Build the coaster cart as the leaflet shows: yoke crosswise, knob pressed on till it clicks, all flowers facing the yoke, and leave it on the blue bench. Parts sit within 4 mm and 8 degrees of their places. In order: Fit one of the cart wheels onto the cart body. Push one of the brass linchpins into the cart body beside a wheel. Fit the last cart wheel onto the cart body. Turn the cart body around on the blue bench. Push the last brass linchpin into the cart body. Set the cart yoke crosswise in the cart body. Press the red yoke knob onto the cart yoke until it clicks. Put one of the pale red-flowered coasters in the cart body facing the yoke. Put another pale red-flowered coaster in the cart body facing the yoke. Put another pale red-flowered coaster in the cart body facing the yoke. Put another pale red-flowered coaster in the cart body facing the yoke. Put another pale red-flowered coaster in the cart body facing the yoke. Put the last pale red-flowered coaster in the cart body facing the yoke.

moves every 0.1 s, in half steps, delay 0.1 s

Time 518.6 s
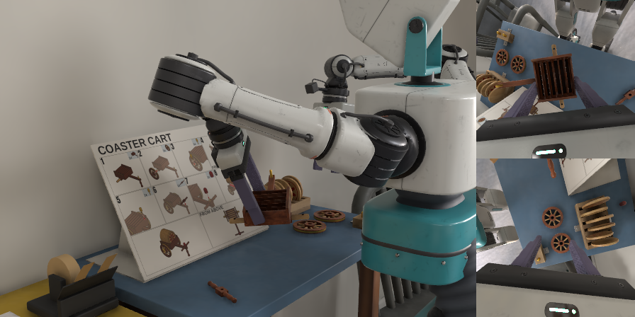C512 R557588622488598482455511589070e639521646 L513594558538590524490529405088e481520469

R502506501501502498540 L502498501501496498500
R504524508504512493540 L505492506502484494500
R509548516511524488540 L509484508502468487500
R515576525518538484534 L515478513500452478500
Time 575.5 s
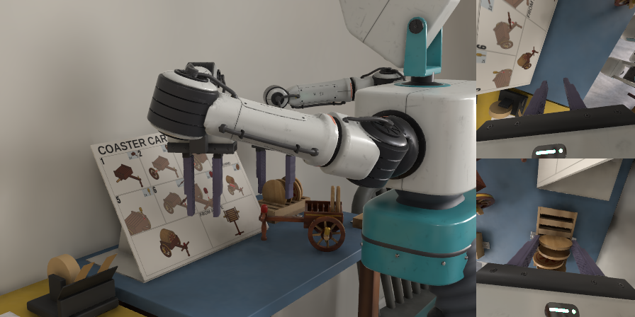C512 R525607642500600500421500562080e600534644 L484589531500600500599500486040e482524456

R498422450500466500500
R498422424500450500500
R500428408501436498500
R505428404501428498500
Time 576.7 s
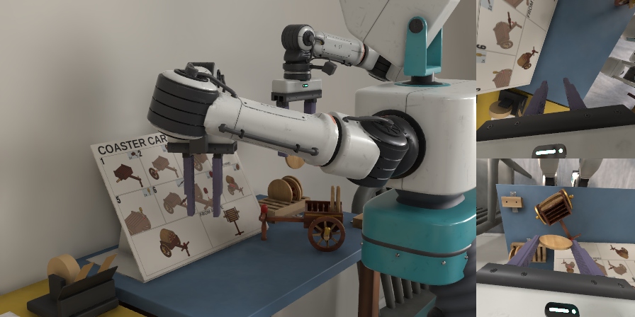C512 R538575592499600500443500418080e596523639 L484589531500600500599500486040e482524456

R558574457498424499500e509540516
R545556473500454500500
R531536487500482500500
R515518496
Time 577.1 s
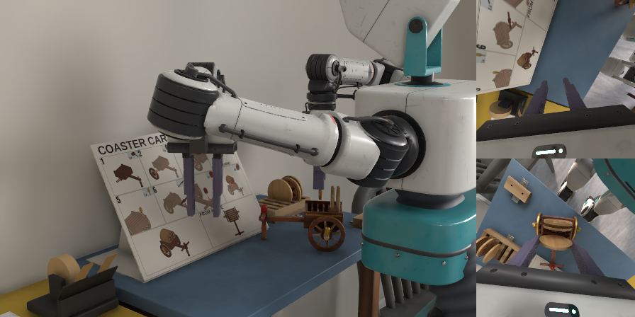C512 R549589585499600500486500401080e598530642 L484589531500600500599500486040e482524456

R506506499
hold
hold
R500504500
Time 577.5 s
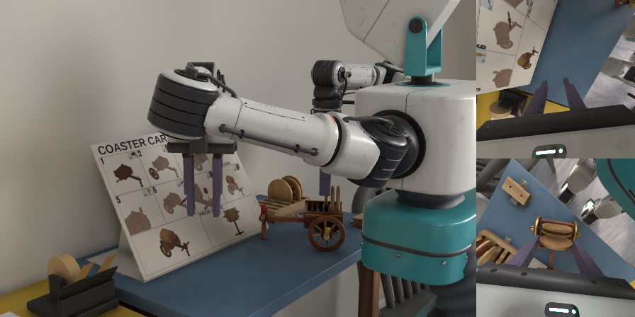C512 R551591584499600500487500401080e598531642 L484589531500600500599500486040e482524456

R503510499501500498500
R503516499
R500518500
R500522500
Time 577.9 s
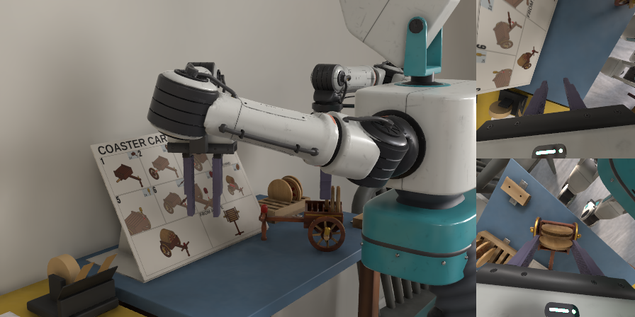C512 R551594584500600500487500401080e598532643 L484589531500600500599500486040e482524456

R500524500
R500524500
R500520500
hold
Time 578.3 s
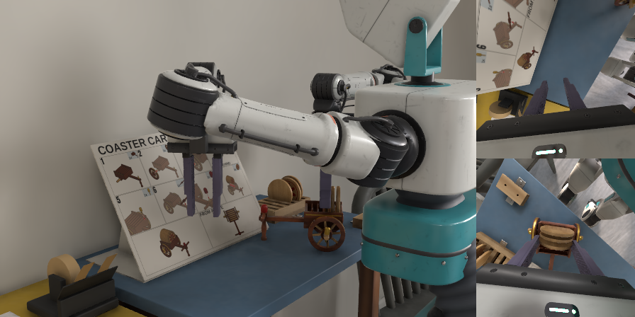C512 R551599584500600500487500401080e597535643 L484589531500600500599500486040e482524456

hold
R500500500
hold
R500500500500500500524
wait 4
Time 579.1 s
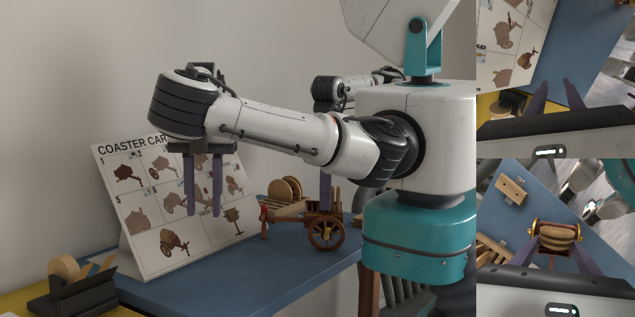C512 R551599584500600500487500401098e597535643 L484589531500600500599500486040e482524456

hold
R500496500
R500476500
R499454504500502500500
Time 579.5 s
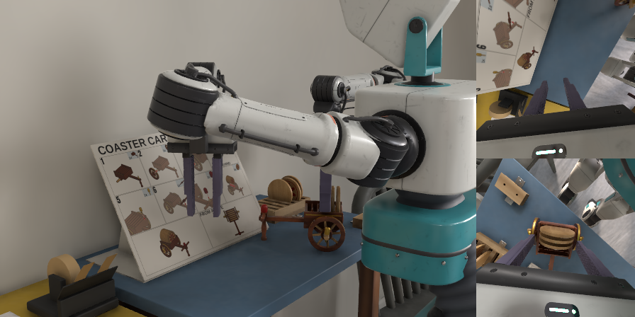C512 R551598584500600500487500401104e598534643 L484589531500600500599500486040e482524456

R494442520500518500500
R486446539500538500500e524470504
R477474566500564500500e535480509
R470502591500586500500
